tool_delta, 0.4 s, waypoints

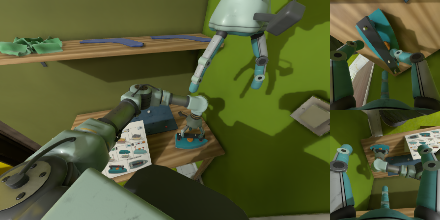R 129 129 251, 0 100 0, -91 0 42, 142, tips 0 -82 147, 71 41 147, -71 41 147. L 164 587 403, -1 100 1, 6 -1 100, 75, tips 0 21 146, 50 -29 147, -50 -29 146. Base. Camera 716, 0 70 72, 100 0 0

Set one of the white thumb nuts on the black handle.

R500500500 L500500498500500500496t500521501i491505500m508505500 B500500500
